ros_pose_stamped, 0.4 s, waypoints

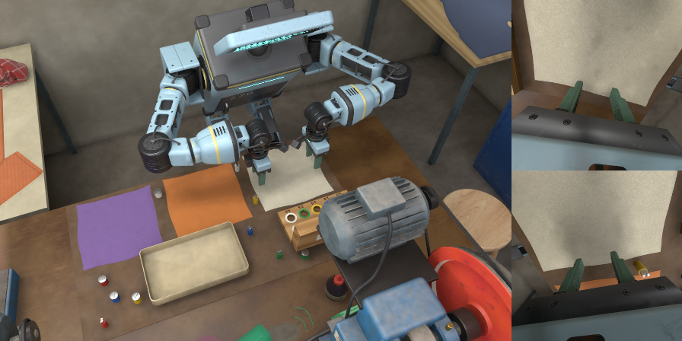R 430 -106 36, -1 0 -100, 100 -1 -1, 50. L 437 96 39, 1 1 -100, -100 -1 -1, 51. Base. Camera 1305 -438 1239, -58 22 -78, 36 93 -1
right_pose: {position: {x: 0.4300, y: -0.1063, z: 0.0362}, orientation: {x: -0.709, y: -0.705, z: 0.002, w: 0.002}}
right_gripper: {position: 0.0498}
left_pose: {position: {x: 0.4366, y: 0.0958, z: 0.0394}, orientation: {x: -0.710, y: 0.704, z: 0.001, w: 0.004}}
left_gripper: {position: 0.0507}
base: {forward: 0.0000, left: 0.0000, turn_left: 0.000}

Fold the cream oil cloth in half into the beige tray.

right_pose: {position: {x: 0.4300, y: -0.1073, z: 0.0132}, orientation: {x: -0.709, y: -0.705, z: 0.002, w: 0.002}}
left_pose: {position: {x: 0.4354, y: 0.0947, z: 0.0162}, orientation: {x: -0.711, y: 0.704, z: 0.000, w: 0.004}}
